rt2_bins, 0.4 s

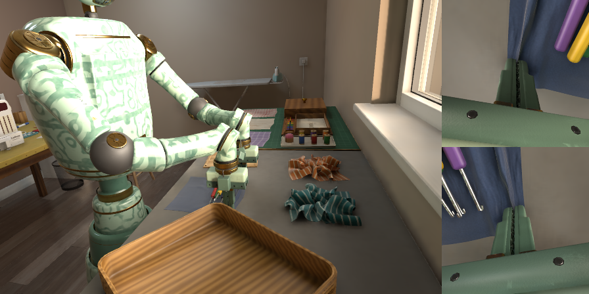R 461 -90 13, 0 0 -100, 100 0 0, 2. L 461 99 13, 0 0 -100, -100 0 0, 2. Base. Camera 670 -792 454, -28 90 -33, 96 27 -8

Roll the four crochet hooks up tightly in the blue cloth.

0 128 127 130 129 125 128 255 127 129 131 127 125 128 255 128 128 128
